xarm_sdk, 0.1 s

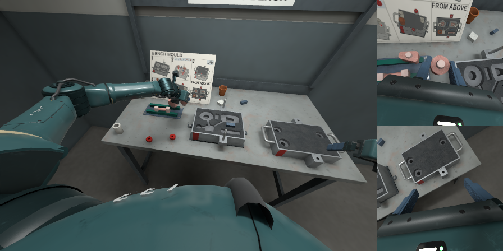R 460 -382 223, 57 -9 -82, -14 -99 1, 110. L 664 246 139, 70 -10 -71, -13 -99 0, 41. Base. Camera 104 26 583, 63 22 -74, 33 -95 0
right.set_servo_cartesian([460.4, -381.9, 223.3, 179.3, -35.2, -7.6])
right.set_gripper_position(850)
left.set_servo_cartesian([664.4, 245.5, 138.9, 179.8, -45.0, -7.6])
left.set_gripper_position(315)
base.move(0.0, 0.0, 0.0)

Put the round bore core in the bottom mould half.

right.set_servo_cartesian([460.5, -382.0, 223.0, 179.4, -35.2, -7.6])
left.set_servo_cartesian([660.4, 194.1, 138.8, 179.8, -45.0, -13.1])
left.set_gripper_position(242)
